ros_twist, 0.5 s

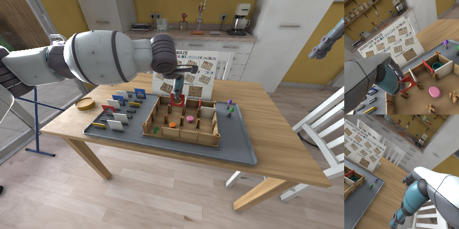R 693 -351 367, 0 0 -100, 100 0 0, 119, tips 21 -14 152, 30 130 154, 6 130 155. L 763 96 151, 5 -2 -100, -100 2 -5, 0, tips 21 -47 152, 29 -68 154, 6 -68 154. Base. Head 12 42. Camera 262 17 476, 73 15 -67, 21 -98 0

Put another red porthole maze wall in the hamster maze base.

right_twist: {linear: {x: 0.000, y: 0.000, z: 0.000}, angular: {x: 0.00, y: 0.00, z: 0.00}}
right_gripper: {position: 0.119}
right_thumb: {thumb_x: 0.000, thumb_y: 0.000, thumb_z: 0.000}
right_index: {index_x: 0.000, index_y: 0.000, index_z: 0.000}
right_middle: {middle_x: 0.000, middle_y: 0.000, middle_z: 0.000}
left_twist: {linear: {x: -0.001, y: 0.000, z: -0.016}, angular: {x: 0.00, y: 0.00, z: 0.00}}
left_gripper: {position: 0.000}
left_thumb: {thumb_x: 0.000, thumb_y: 0.000, thumb_z: 0.000}
left_index: {index_x: 0.000, index_y: 0.000, index_z: 0.000}
left_middle: {middle_x: 0.000, middle_y: 0.000, middle_z: 0.000}
cmd_vel: {linear: {x: 0.000, y: 0.000}, angular: {z: 0.000}}
head: {pan: 0.00, tilt: 0.00}
